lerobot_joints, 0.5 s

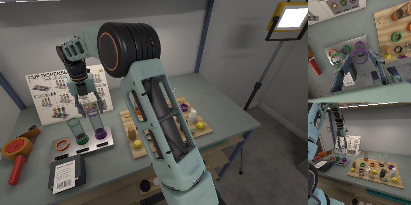R joints -9 38 17 75 -11 68 -152, 578 193 204, 0 0 -100, -2 -100 0, 66. Torso joints 397. Base. Camera -1 104 692, 71 -27 -65, -36 -93 0
{"j1.pos": -9.1, "j2.pos": 38.1, "j3.pos": 16.6, "j4.pos": 75.4, "j5.pos": -10.9, "j6.pos": 68.1, "j7.pos": -152.2, "grip.pos": 48, "t1.pos": 396.8, "forward.pos": 0.0, "left.pos": 0.0, "turn_left.pos": 0.0}

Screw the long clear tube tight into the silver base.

{"j1.pos": -9.7, "j2.pos": 37.6, "j3.pos": 15.4, "j4.pos": 76.1, "j5.pos": -9.7, "j6.pos": 67.4, "j7.pos": -146.5, "grip.pos": 32, "t1.pos": 396.8, "forward.pos": -0.1, "left.pos": 0.0, "turn_left.pos": 0.0}
